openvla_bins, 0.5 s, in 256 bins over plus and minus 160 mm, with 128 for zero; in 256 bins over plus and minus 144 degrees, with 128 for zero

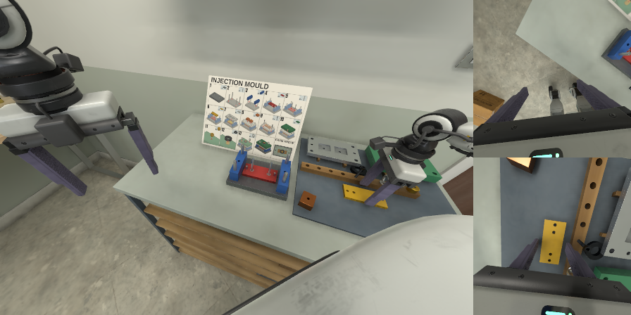R 435 114 523, 0 71 70, 33 -66 67, 70. L -250 42 335, 0 71 70, 92 -28 28, 128. Base. Camera 488, 0 -71 -70

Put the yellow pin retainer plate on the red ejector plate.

128 136 136 128 128 128 140 128 128 128 128 128 128 255 128 128 128
